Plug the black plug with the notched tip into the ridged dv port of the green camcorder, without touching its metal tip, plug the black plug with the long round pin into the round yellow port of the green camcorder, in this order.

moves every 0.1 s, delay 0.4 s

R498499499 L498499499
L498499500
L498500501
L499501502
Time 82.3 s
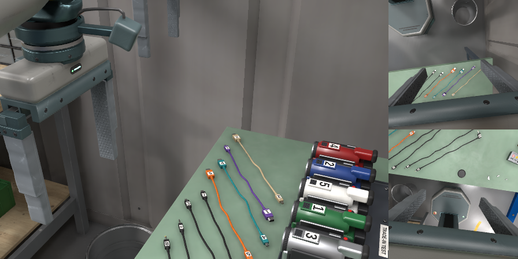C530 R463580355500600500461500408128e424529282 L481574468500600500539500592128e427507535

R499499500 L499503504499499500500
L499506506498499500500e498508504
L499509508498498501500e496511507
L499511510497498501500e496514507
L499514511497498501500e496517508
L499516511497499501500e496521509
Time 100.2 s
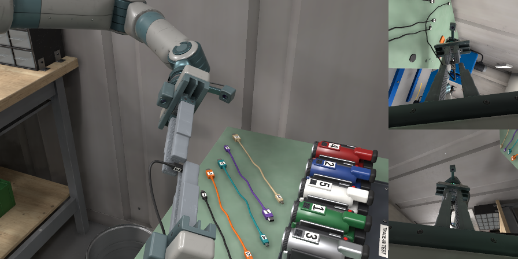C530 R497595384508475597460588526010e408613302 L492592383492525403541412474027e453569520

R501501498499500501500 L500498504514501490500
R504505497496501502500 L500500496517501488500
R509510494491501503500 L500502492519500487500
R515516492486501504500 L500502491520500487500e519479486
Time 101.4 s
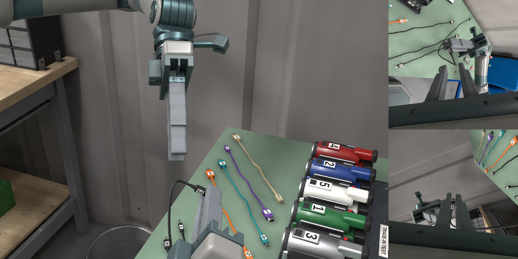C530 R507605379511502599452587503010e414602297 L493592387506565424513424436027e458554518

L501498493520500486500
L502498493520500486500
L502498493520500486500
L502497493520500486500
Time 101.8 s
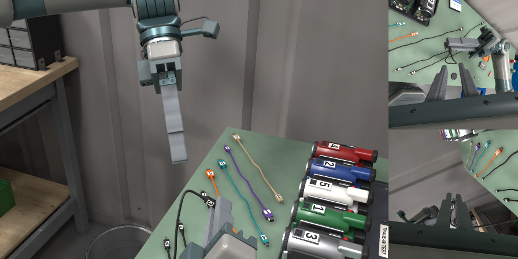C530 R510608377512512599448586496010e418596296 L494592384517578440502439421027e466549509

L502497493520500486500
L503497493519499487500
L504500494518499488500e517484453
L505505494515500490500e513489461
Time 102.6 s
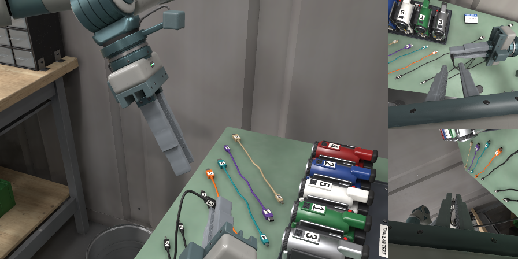C530 R510608377512512599448586496010e418596296 L497592380543587477489480403027e481539481

L502505499500500499500
hold
hold
hold
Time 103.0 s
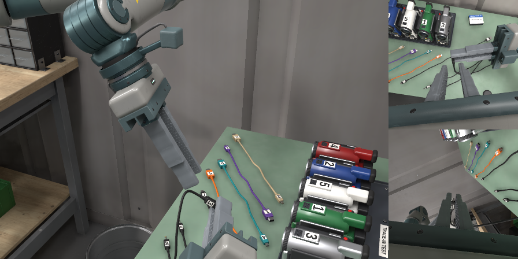C530 R510608377512512599448586496010e418596296 L500596379547587484488488401027e483538473

L500501499
L502504498
L505510497501500500500
L507515495
L508518495501499500500
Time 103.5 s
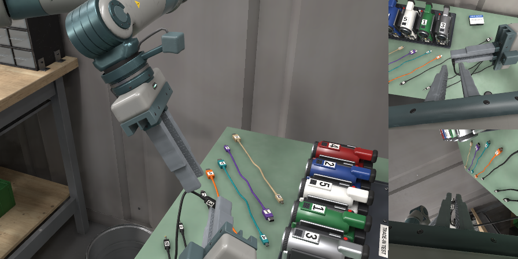C530 R510608377512512599448586496010e417596296 L500598379548586484488488401027e483539473

L508517495
L506512497
L503507498
hold
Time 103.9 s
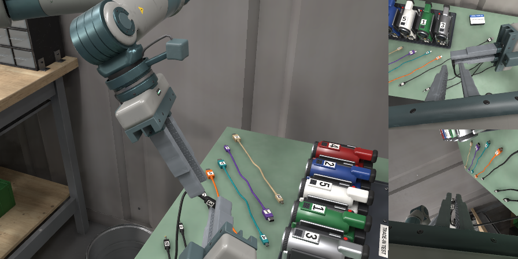C530 R510608377512512599448586496010e418596296 L502600378548586484488489401027e483541472

hold
hold
L499499499500500500473
hold
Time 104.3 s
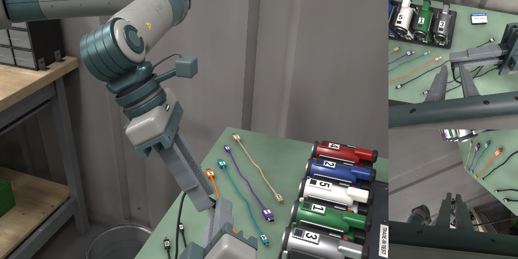C530 R510608377512512599448586496010e418596296 L504605377548586485489489401027e484544471

hold
hold
hold
hold
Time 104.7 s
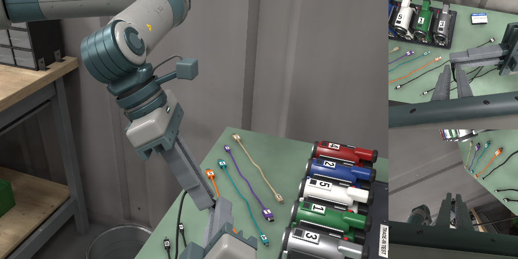C530 R510608377512512599448586496010e418596296 L505606377548586485489489401008e484544470

R498498500499500500518
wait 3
R499499498
R498499495
R498498490 L498499500
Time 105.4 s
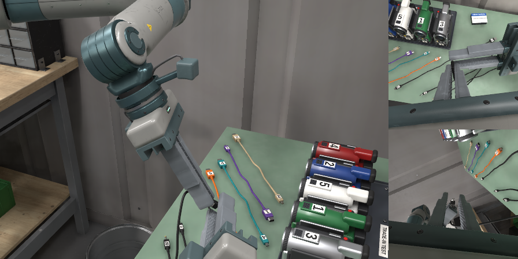C530 R510608377512512599448585495028e418596296 L505606376548586485489489401007e484544470

R497497484500501499500
R500496481500502498500 L500501501500501499500
R505496481499504497500 L502504503500501498500
R513496487499507495500 L509511508500503494500
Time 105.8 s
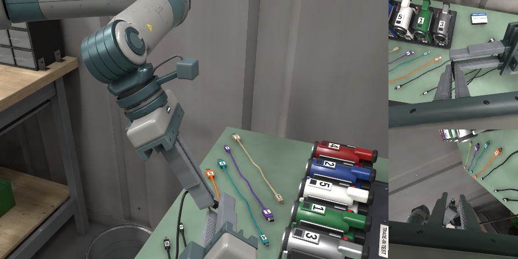C530 R510608376512513599448585495028e418595296 L505606377548586485489489401007e484544470

R522497496497511492500 L516520516500505489500
R529497504497514490500 L525529523499507485500
R533497509496516489500 L530536528499509481500
R535497511496517488500 L533539531499509479500
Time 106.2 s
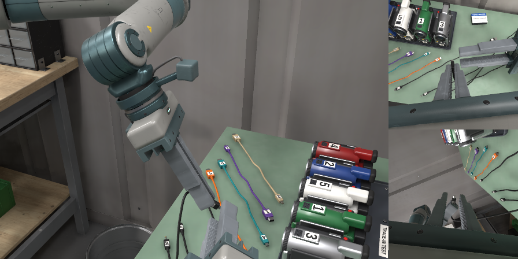C530 R511607370515513598450587496028e416595293 L505607377549586485488489401007e483545471

R535497511496517488500 L534541532499510478500
R535498510496518488500 L533540531499510478500
R535497510496518488500e503505513 L533539530499510478500
R535497510496518488500 L531535525499509481500
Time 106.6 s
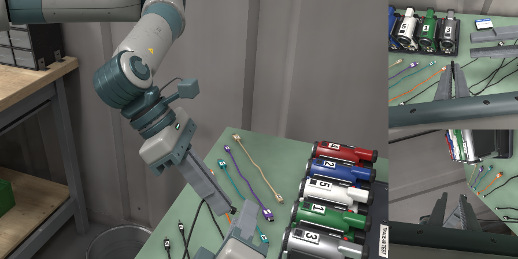C530 R521606371531514594459591500028e415597293 L514617384561577480479491403007e481551480

R535496509495517488500 L529530519499507485500
R533496509496517489500 L525522510499505489500
R530496507496515490500 L522515502
R523497506497513491500 L517508497e504504491
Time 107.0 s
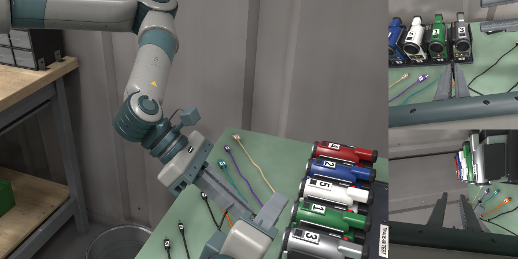C530 R533606375550513585472596502028e416599296 L526630394575560471467496406007e474563493

R516497504498509493500 L512504495
R509498502499506496500 L507501496
R504498501
hold
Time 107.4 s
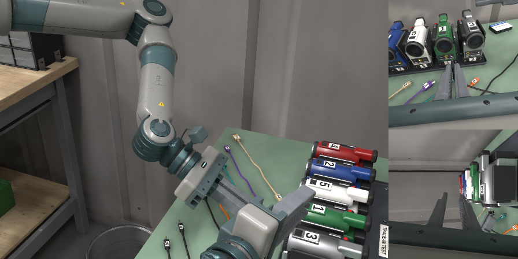C530 R544605378566510574485599501028e417600302 L534638398580550466461500408007e470569498

hold
hold
hold
hold
